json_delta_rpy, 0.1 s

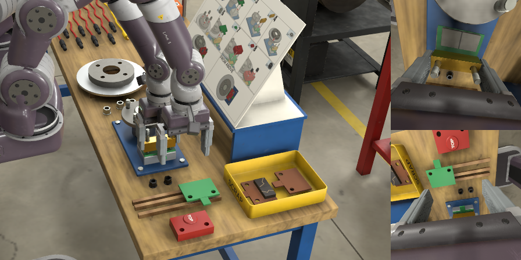R 374 -280 161, 0 0 -100, -100 4 0, 94. L 382 -111 74, 0 1 -100, 100 -4 0, 84. Base. Camera -112 -1325 1070, 35 72 -59, 91 -40 6

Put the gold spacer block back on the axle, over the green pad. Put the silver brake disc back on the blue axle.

{"left": {"position": {"x": 0.2, "y": 0.5, "z": -2.8}, "grip": 0.78}}
